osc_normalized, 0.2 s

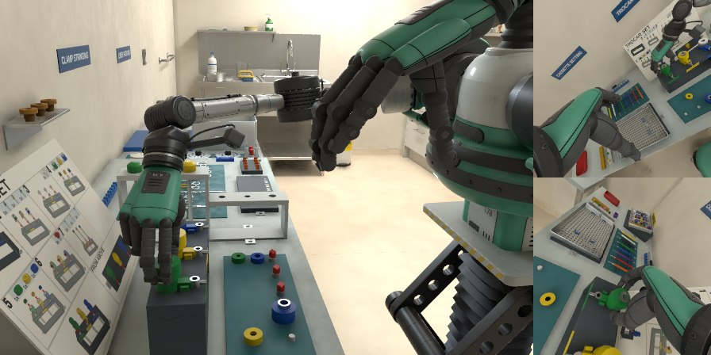R 552 77 157, 0 0 -100, 18 98 0, 49, tips 15 15 124, 24 78 126, 6 79 126, -10 41 65, -22 39 59. L 324 275 378, 0 0 -100, -100 0 0, 96, tips 15 12 123, 21 -106 124, 4 -106 125, -13 -107 122, -28 -104 102. Base. Camera 476 653 483, -11 -94 -32, -99 11 2

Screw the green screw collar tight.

[0.000, 0.000, 0.000, 0.000, 0.001, 0.008, -0.02, 0.000, 0.000, 0.000, 0.000, 0.000, 0.000, 0.000, 0.000, 0.000, 0.000, -0.007, 0.004, 0.000, 0.000, 0.000, 0.000, 0.000, 0.000, 0.000, 0.000, 0.000, -1.00, 0.000, 0.000, 0.000, 0.000, 0.000, 0.000, 0.000, 0.000, 0.000, 0.000, 0.000, 0.000, 0.000, 0.000, 0.000, 0.000, 0.000, 0.000]
